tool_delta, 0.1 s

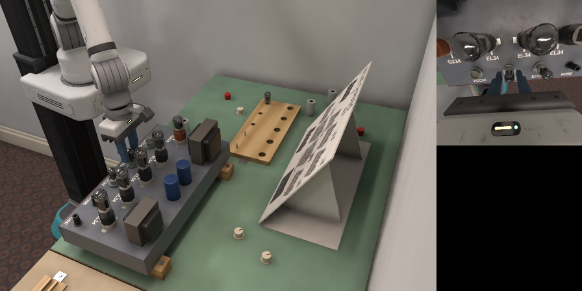R -261 667 816, 1 100 0, -43 0 -90, 31. Base. Camera 795, -3 62 78, 100 6 0

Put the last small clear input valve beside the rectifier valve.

R500500493
